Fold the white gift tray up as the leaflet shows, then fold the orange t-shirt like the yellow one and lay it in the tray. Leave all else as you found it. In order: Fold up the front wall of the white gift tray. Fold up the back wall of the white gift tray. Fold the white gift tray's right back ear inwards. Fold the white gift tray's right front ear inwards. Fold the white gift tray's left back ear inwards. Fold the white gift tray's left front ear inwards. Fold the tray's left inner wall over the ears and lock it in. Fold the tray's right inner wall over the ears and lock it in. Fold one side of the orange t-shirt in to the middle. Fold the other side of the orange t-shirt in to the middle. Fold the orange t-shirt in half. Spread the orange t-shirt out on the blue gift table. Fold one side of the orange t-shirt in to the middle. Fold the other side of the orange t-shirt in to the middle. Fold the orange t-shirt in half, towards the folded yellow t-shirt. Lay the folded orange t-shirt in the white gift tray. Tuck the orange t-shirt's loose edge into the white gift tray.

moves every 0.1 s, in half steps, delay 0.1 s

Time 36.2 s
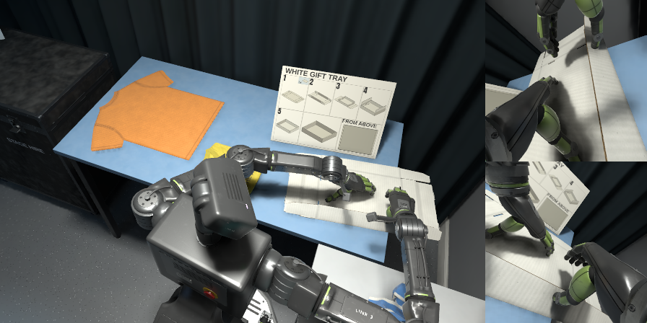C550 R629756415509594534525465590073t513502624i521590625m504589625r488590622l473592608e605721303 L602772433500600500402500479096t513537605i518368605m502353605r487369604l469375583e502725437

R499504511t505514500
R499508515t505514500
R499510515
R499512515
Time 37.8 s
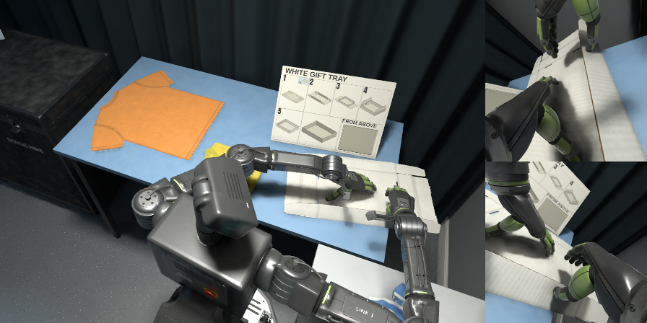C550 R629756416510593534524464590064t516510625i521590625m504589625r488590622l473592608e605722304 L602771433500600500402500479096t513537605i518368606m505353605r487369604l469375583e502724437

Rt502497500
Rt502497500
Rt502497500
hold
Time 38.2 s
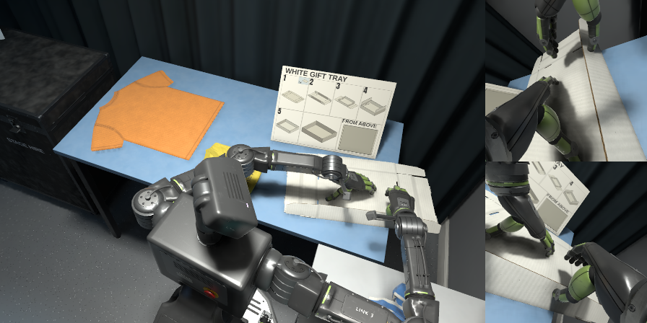C550 R629756416509593534524464590068t516506624i521590625m504589625r488590622l473592608e605722304 L602771433500600500402500479096t513537605i518368606m505353605r487369604l469375583e502724437

Rt502499500
hold
R496506503
R497510507503500499500t501501500
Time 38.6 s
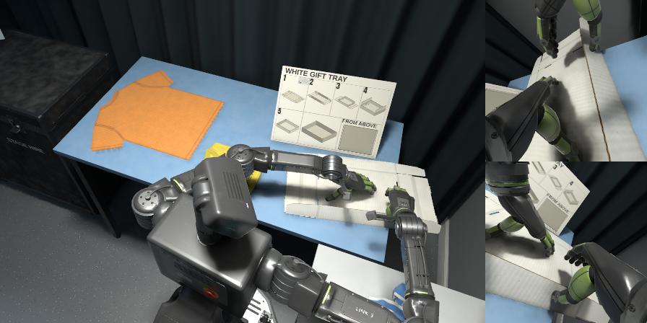C550 R629756416509593534524464590071t516503624i521590625m504589625r488590622l473592608e605722304 L602771433500600500402500479096t513537605i518368606m505353605r487369604l469375583e502724437

R496510505
R493504497502498501500t501502500
R493496488t501503501
R491490476502500501500
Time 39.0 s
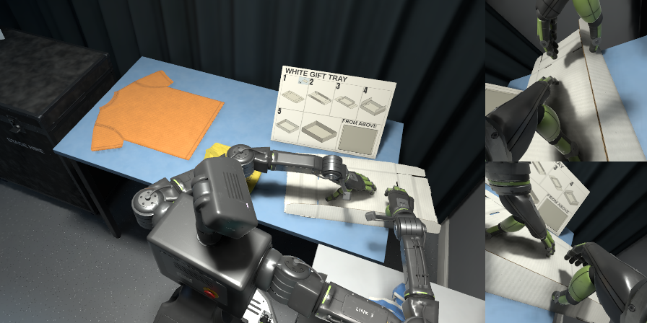C550 R629756416509593535524464590072t515503624i521590625m504589625r488590622l473592608e605721304 L602771433500600500402500479096t513537605i519368606m505353605r487369604l469375583e502724437

R490488469
R490490469
R490496469t502503500
R490502469
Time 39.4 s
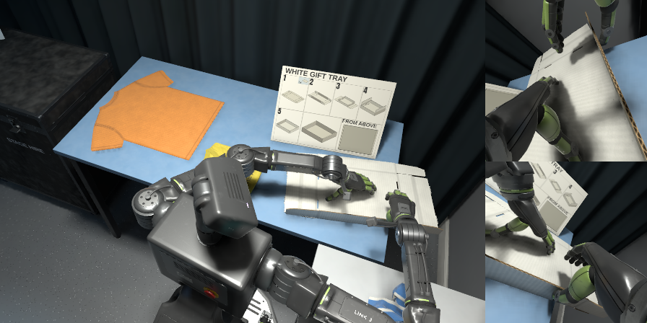C550 R627754410509593536524463590071t516504625i521590625m504589625r488590622l473592608e602717298 L602771433500600500402500479096t513537605i519368606m505353605r487369604l469375583e502724437

R493506472t500501500
R495506482t499499500
R495504491
R497500496t499499500
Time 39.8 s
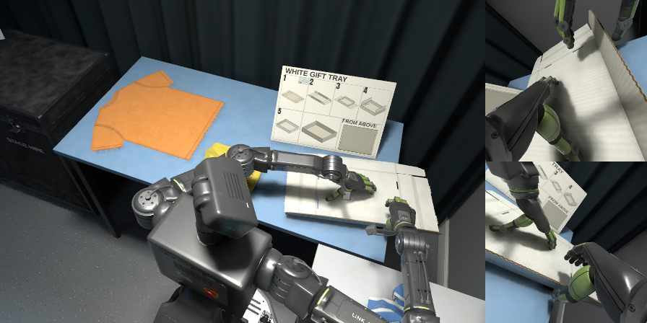C550 R626755405509593536524463590069t516506625i521590625m504589625r488590622l473592608e598714293 L602771433500600500402500479096t513537605i519368606m505353605r487369604l469375583e502724437

hold
hold
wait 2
R497496501
hold
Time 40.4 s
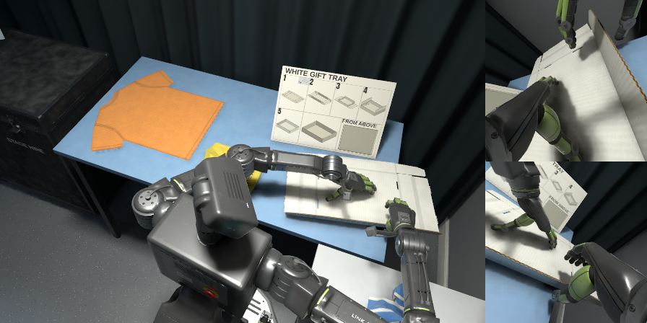C550 R626756404509593536524463590070t516505625i521590625m504589625r488590622l473592608e598713293 L602771433500600500402500479096t513537605i519368606m505353605r487369604l469375583e502724437

hold
hold
R496500498t499510500i500489500m500489500r500489500l500486501
R493504497500496500500t499511500i500487500m500488500r500488500l500485501
R489512495500492500500t500510500i500488500m500488500r500488500l500488500
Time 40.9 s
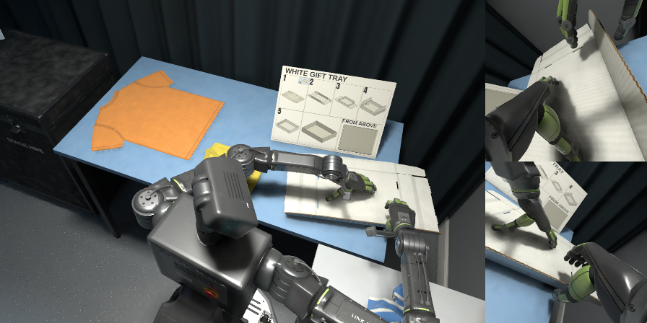C550 R625756404509593536523463590059t515510625i521583625m504583626r488584622l473583610e597713292 L602771433500600500402500479096t513537605i519368606m505353605r487369604l469375583e502724437

R487516494500490500500t500510500i500489500m500489500r500489500
R487518494500488500500t500509500i500495500m500495500r500495500l500495500
R487516494500490500500t500503500i500495500m500495500r500495500
R491512496500492500500t500504500
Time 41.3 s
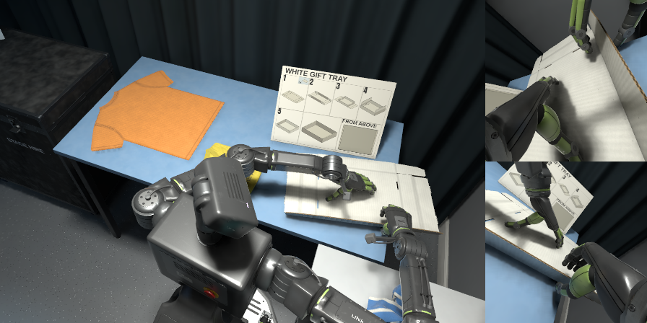C550 R623759403506593537516463591035t515522625i521572625m504572626r488572622l473574609e597713292 L602771433500600500402500479096t513537605i519368606m505353605r487369604l469375583e502724437

R493506497500494500500t501505499i500496500
R496502498t500501500i500499500
Rt500501500
R497498501
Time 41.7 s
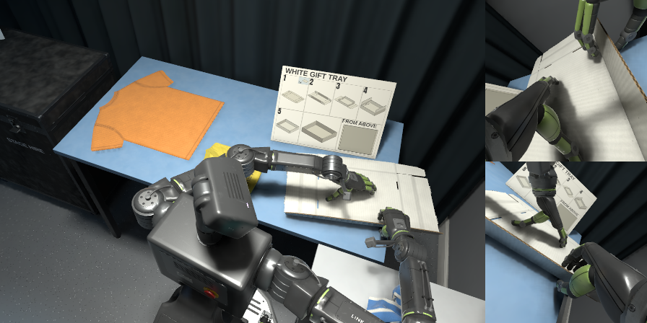C550 R622761402505593537513463592030t515524625i521569625m504569626r488570622l473572609e596713291 L602771433500600500402500479096t513537605i519368606m505353605r487369604l469375583e502724437

hold
Rt500506500i500495500m500494500r500495500l500495500
hold
Rt500506500i500495500m500494500r500494500l500495500
Rt500505500i500495500m500494500r500494500l500495500
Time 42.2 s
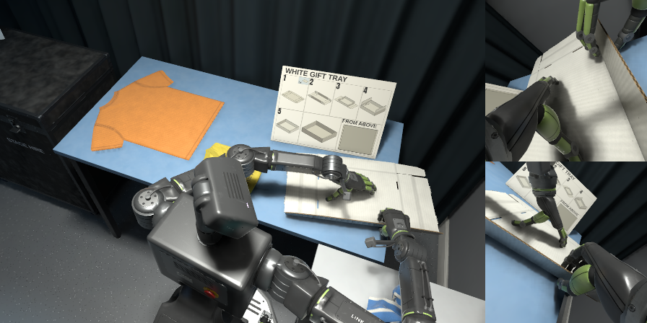C550 R622761402505593537513463592020t515529625i521565625m504564626r488566622l473568609e596713291 L602771433500600500402500479096t513537605i519368606m505353605r487369604l469375583e502724437

Rt500505500i500495500m500494500r500494500l500495500
Rt500505500i500495500m500494500r500494500l500495500
Rt500505500i500494500m500494500r500494500l500495500
Rt500505500i500494500m500494500r500494500l500495500
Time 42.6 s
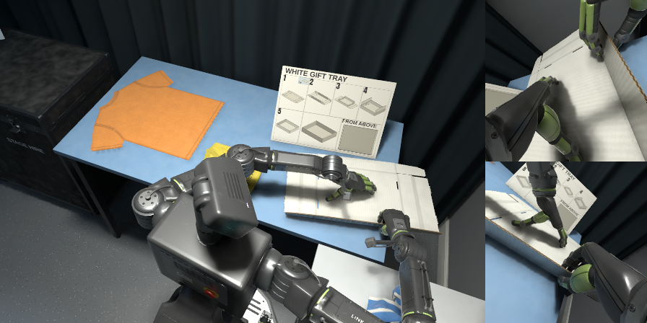C550 R622761402505593537513463592008t515535625i521559626m504557626r488558622l472562609e596713291 L602771433500600500402500479096t513537605i519368606m505353605r487369604l469375583e502724437

Rt500505500i500494500m500494500r500494500l500495500
Ri500494500l500495500
Rt500508497i500497498m500498498r500495499l500493500
Rt501516494i499494497m500497497r500497499
